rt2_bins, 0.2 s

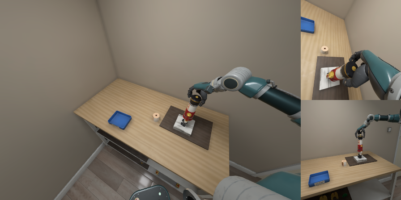R 459 -361 303, -1 0 -100, 97 24 -1, 64, tips 15 7 124, 24 86 125, 6 86 125, -10 40 66, -21 39 60. Base. Camera 130 -24 713, 68 -15 -72, -22 -97 0

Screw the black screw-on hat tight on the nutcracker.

0 128 128 128 129 126 195 84 128 128 128 128 128 128 128 128 128 128 128 128 128 128 128 128 128 128
